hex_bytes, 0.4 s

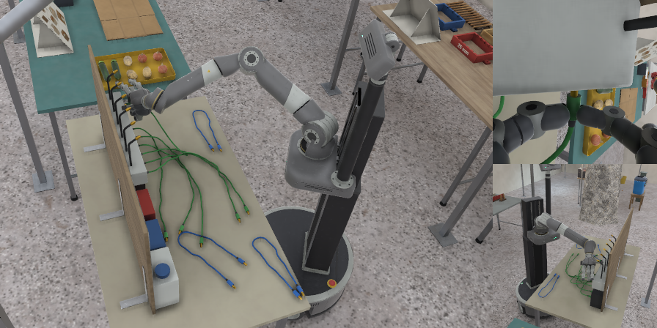R -382 1446 1661, -55 59 58, -25 -79 56, 6, tips 0 -18 158, 30 94 177, 0 12 162, -30 94 177. Base. Camera 2454, 7 73 68, 100 -9 0

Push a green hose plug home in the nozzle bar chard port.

8237FA7D0800800800FFF8008677C0800800800800773780800800800800800800
